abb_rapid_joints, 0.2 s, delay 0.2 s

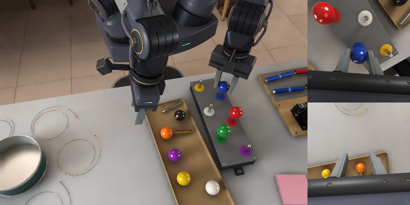R joints -20 34 -21 80 -21 73 110, 519 -257 151, -5 -20 -98, -98 20 1, 45. L joints -12 42 19 91 -35 59 -4, 485 27 83, 5 -5 -100, -79 -61 -1, 34. Torso joints 428. Camera 870 -350 664, -56 22 -80, 37 93 0
T_ROB_R: MoveAbsJ [-19.6,33.9,-21.2,80.2,-20.6,72.5,110.2], vmax, fine, tool0;
T_ROB_R: g_MoveTo 44.7;
T_ROB_L: MoveAbsJ [-11.9,42.5,19.1,91.2,-35.3,58.8,-4.4], vmax, fine, tool0;
T_ROB_L: g_MoveTo 33.7;
Set_torso [428.2];

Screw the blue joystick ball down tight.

T_ROB_L: MoveAbsJ [-5.9,44.4,28.8,91.6,-43.3,62.0,-51.2], vmax, fine, tool0;
T_ROB_L: g_MoveTo 0.0;
